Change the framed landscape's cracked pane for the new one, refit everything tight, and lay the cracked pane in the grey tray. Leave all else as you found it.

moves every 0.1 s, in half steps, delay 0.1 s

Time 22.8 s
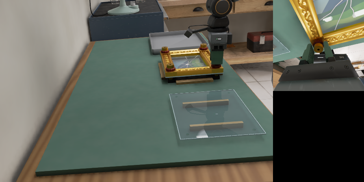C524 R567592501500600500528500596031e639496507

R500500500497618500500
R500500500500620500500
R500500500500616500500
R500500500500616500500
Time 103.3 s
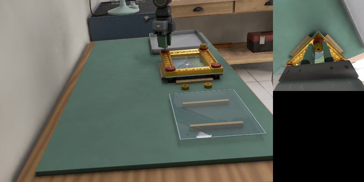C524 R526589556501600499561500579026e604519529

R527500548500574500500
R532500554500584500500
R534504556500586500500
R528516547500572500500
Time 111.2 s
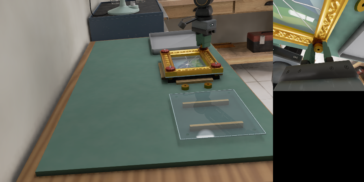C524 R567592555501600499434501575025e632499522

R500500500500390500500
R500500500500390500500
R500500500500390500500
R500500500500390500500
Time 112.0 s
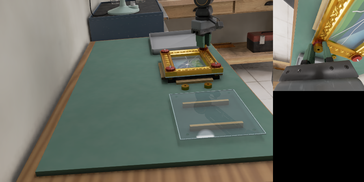C524 R567592555501600499431500427025e632499522

R500502500500390500500
R500502500500390500500
R500502500500390500500
R500502500500390500500
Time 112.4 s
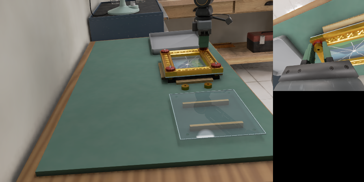C524 R567592555501600499508499400025e632499522

R500502500500392500500
R500502500500392500500
R500502500500390500500
R500502500500390500500
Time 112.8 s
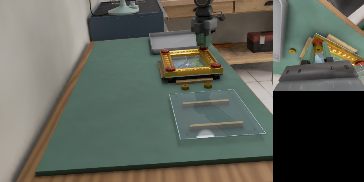C524 R567592555501600499579499439025e632499522

R500502500500392500500
R500502500500392500500
R500502500500390500500
R500502500500390500500
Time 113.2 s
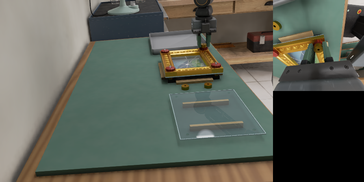C524 R567592555501600499599499516025e632499522

R500502500500388500500
R500502500500400500510
R500502500500438500506
hold
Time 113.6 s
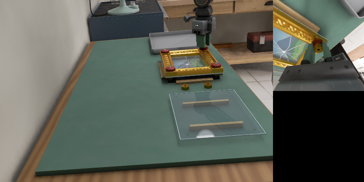C524 R567592555501600499565500576025e632499522

hold
R500502500500500500500
hold
hold
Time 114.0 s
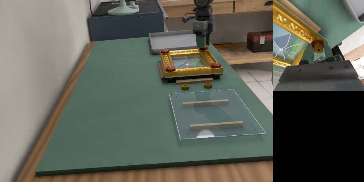C524 R567593555501600499564500577031e632499522

hold
R500500500500550500500
R500500500500600500500
R500500500500616500500
R500500500500616500500
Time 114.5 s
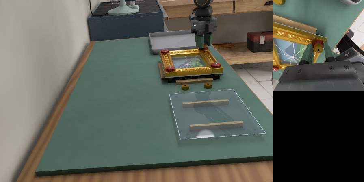C524 R567593555501600499596500528031e632499522

R500500500500618500500
R500500500500618500500
R500500500500620500500
R500500500500618500500
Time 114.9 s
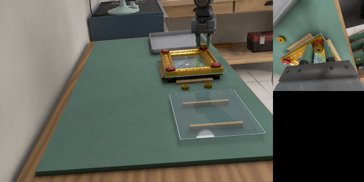C524 R567593555501600499575499434031e632499522

R500500500500618500500
R500500500500618500500
R500500500500618500500
R500500500500618500500
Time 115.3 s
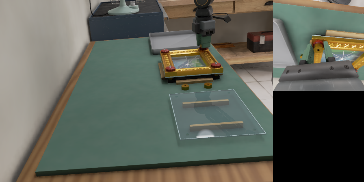C524 R567593555501600500506499400031e632499522

R500500500500620500500
R500500500500618500500
R500500500499618501500
R500500500499618501500
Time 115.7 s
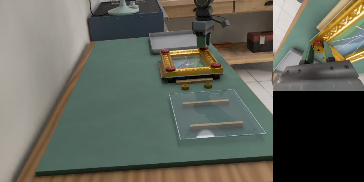C524 R567593555500600499425500434031e632499522

R500500500500616500500
R499500501500616500500
R500500500500618500500
R500498500500618500500
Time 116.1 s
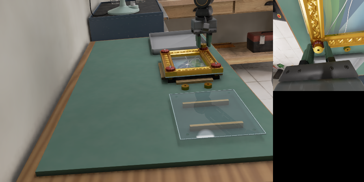C524 R567593555500600500402501517031e632499522

R500498500500616500500
R500500500500618500500
R500502500499618501500
R500500500499618501500
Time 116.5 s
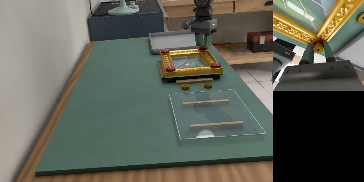C524 R567593555500600499452501588031e632499522

R500500500500616500500
R500500500500608500469
R500500500500568500500
R500500500500524500500
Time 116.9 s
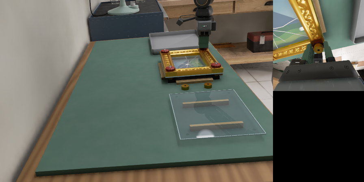C524 R567593555500600499524501597031e632499522

R500500500
hold
hold
R500500500500490500500
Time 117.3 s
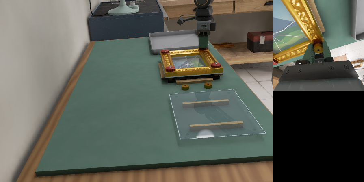C524 R567593555500600499524501597025e632499522

R500500500500450500500
R500500500500406500500
R500500500500386500500
R500500500500384500500
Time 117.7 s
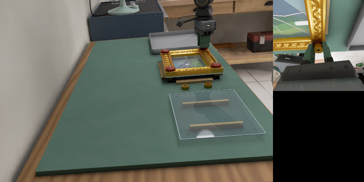C524 R567593555500600499456501590025e632499522

R500500500500382500500
R500500500500382500500
R500500500500382500500
R500500500500382500500
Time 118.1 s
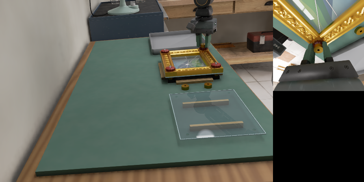C524 R567593555501600499405501532025e632499522

R500500500500382500500
R500500500501382501500
R500500500501382501500
R500500500500382500500
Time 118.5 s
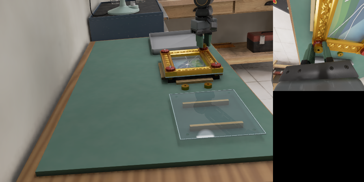C524 R567593555501600499416500446025e632499522

R500500500500382500500
R500500500500384500500
R500500500500382500500
R500500500500382500500
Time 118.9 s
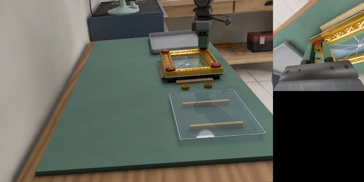C524 R567593555501600499489499401025e632499522

R500500500500382500500
R500500500500380500500
R500500500500382500500
R500500500500384500500
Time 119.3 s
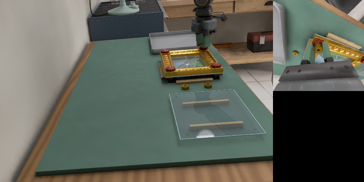C524 R567593555501600499571499430025e632499522

R500500500500382500500
R500500500500382500500
R500500500500382500500
R500500500500382500500
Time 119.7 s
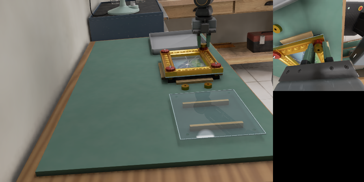C524 R567592555501600499599499513025e632499522

R500500500500384500500
R500500500500390500510
R500500500500432500506
R500500500500476500500
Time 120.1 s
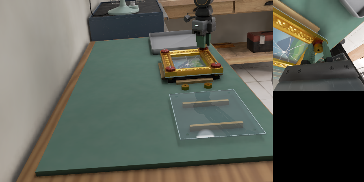C524 R567592555501600499565500576025e632499522

hold
hold
hold
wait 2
R500500500500550500500
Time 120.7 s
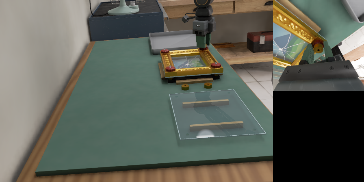C524 R567592555501600499564500577031e632499522

R500500500500600500500
R500500500500618500500
R500500500500616500500
R500500500500616500500
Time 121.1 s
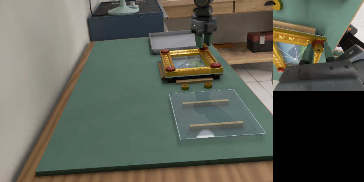C524 R567592555501600499599499517031e632499522

R500500500500618500500
R500500500500620500500
R500498500500616500500
R500498500500616500500
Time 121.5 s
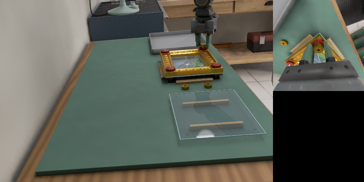C524 R567593555501600499575499433031e632499522

R500500500500618500500
R500500500500618500500
R500500500500618500500
R500500500500618500500
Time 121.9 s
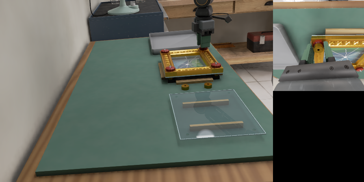C524 R567592555501600500495500400031e632499522

R500500500499618501500
R500498500499618501500
R500498500500620500500
R500500500500618500500
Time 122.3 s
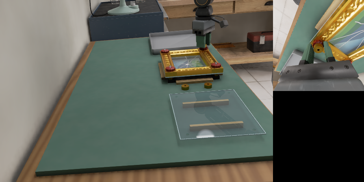C524 R567592555500600499419500442031e633499522

R500500500500618500500
R500500500500618500500
R500500500500616500500
R500500500500616500500
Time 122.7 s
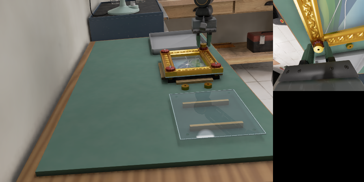C524 R567592555501600500407501538031e632499522

R500498500500618500500
R500498500500618500500
R500500500499618501500
R500500500499618501500
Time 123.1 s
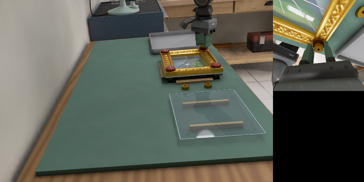C524 R567592555501600499462501592031e633499522

R500500500500610500469
R500500500500568500500
R500500500500522500500
hold
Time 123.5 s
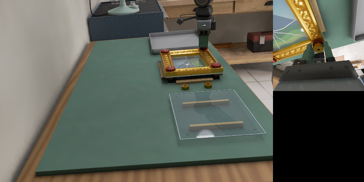C524 R567592555500600499524501597027e633499522

hold
hold
R500500500500492500500
R500500500500450500500
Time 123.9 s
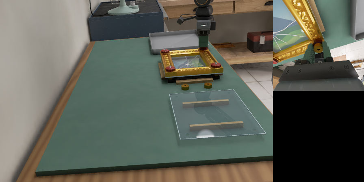C524 R567592555500600499523501597025e633499522

R500500500500406500500
R500500500500386500500
R500500500500382500500
R500500500500384500500
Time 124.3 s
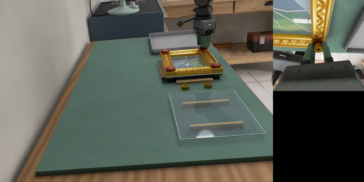C524 R567592555500600499455501589025e633499522

R500500500500384500500
R500500500501382501500
R500500500501380501500
R500500500501382501500
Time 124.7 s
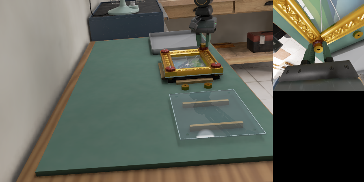C524 R567592555501600499401501511025e632499522

R500500500501382501500
R500500500501382501500
R500500500500382500500
R500500500500382500500
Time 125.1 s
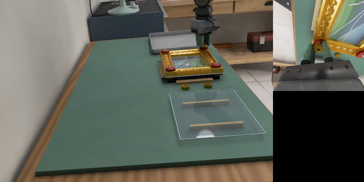C524 R567592555501600499423500437025e633499522

R500500500500384500500
R500500500500382500500
R500500500500380500500
R500500500500384500500
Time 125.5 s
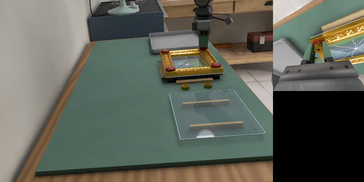C524 R567592555501600499512499401025e633499522

R500500500500382500500
R500500500500382500500
R500500500500380500500
R500500500500382500500
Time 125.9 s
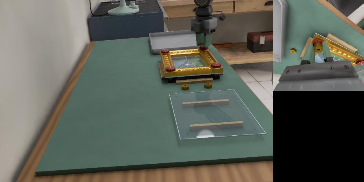C524 R567592555501600499579499438025e633499522

R500500500500382500500
R500500500500382500500
R500500500500382500500
R500500500500382500500
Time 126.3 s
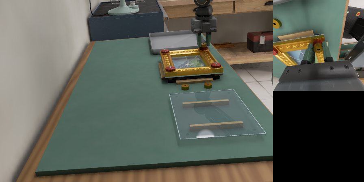C524 R567592555501600499597499523025e633499522

R500502500500390500510
R500502500500430500506
hold
hold
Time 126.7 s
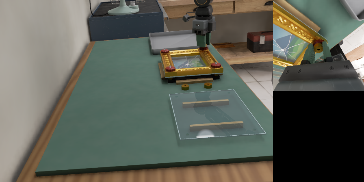C524 R567592555501600499564500577025e633499522

hold
R500500500
hold
hold
R500500500500550500500
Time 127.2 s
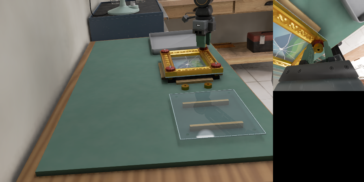C524 R567592555501600499564500577031e632499522

R500500500500600500500
R500500500500616500500
R500500500500618500500
R500500500500618500500
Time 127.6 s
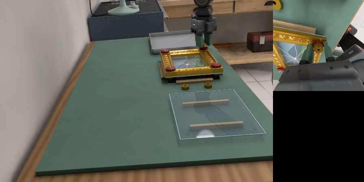C524 R567592555501600499599499517031e632499522

R500500500500616500500
R500500500500618500500
R500498500500618500500
R500498500500620500500
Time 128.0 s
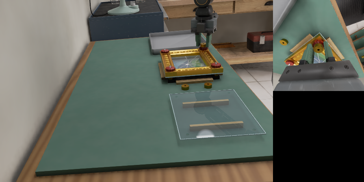C524 R567592555501600499575499434031e633499522

R500500500500618500500
R500502500500616500500
R500500500500616500500
R500500500500618500500
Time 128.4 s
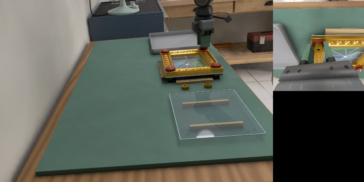C524 R567592555501600500484500401031e633499522

R500500500499620501500
R500500500499616501500
R500500500500616500500
R500500500500618500500
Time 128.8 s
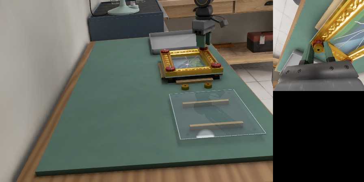C524 R567592555500600499419500441031e633499522

R500500500500618500500
R501500501500618500500
R500500500500618500500
R500500500500616500500
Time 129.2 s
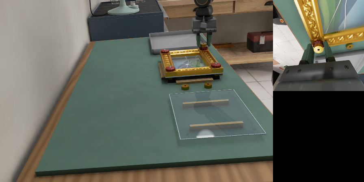C524 R567592555501600500404501528031e633499522

R500500500499616501500
R500500500499618501500
R500498500500620500500
R500498500500618500500
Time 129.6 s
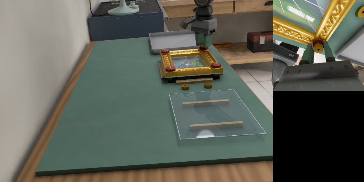C524 R567592555500600499462501592031e633499522

R500500500500608500469
R500502500500566500500
R500500500500522500500
R500500500500504500500
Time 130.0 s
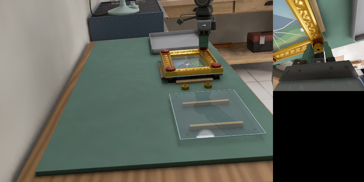C524 R567592555500600499524500597031e633499522

hold
hold
R500500500500492500500
R500500500500450500500
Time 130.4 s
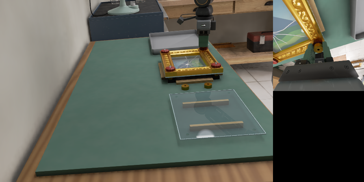C524 R567592555500600499524500597025e633499522

R500500500500404500500
R500500500500386500500
R500500500500382500500
R500500500500382500500
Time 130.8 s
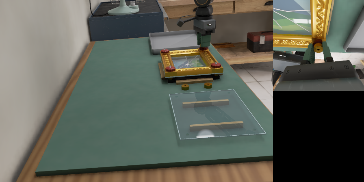C524 R567592555500600499456501590025e633499522

R500500500500382500500
R500500500500380500500
R500500500500382500500
R500500500500382500500
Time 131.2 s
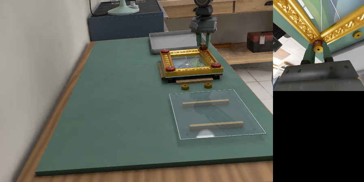C524 R567592555501600499402501521025e633499522

R500500500500382500500
R500500500500384500500
R500500500501382501500
R500500500501380501500
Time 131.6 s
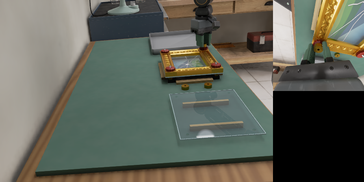C524 R567592555501600499422500437025e633499522

R500500500500380500500
R500500500500382500500
R500500500500382500500
R500500500500380500500
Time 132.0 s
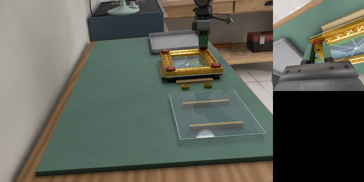C524 R567592555501600499501499400025e633499522

R500502500500382500500
R500502500500382500500
R500502500500382500500
R500502500500382500500
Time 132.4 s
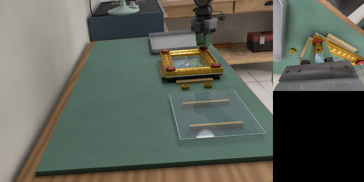C524 R567592555501600499579499439025e632499522

R500502500500382500500
R500502500500382500500
R500502500500382500500
R500502500500380500500
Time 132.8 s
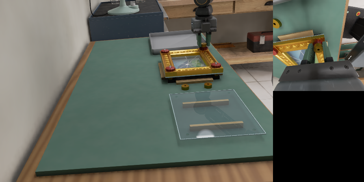C524 R567592555501600499597499523025e633499522

R500502500500390500510
R500502500500432500506
hold
hold
